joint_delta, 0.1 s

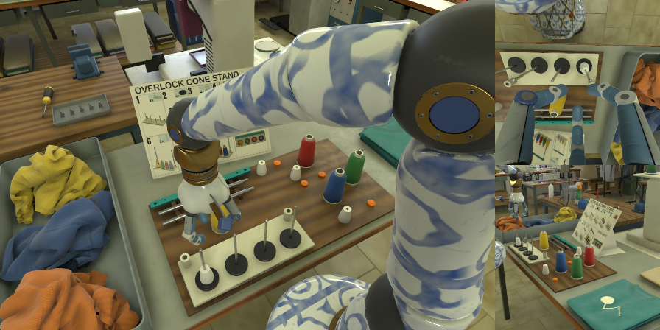R joints -47 7 -21 119 5 55 -38, 372 170 221, -2 2 -100, 49 87 0, 36, tips 0 -26 146, 23 13 146, -22 12 146. Torso joints 541. Base. Camera 28 261 732, 63 -33 -70, -47 -88 -1

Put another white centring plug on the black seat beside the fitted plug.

R540454477529475520421501t500500500i500500500m500500500 B500500500
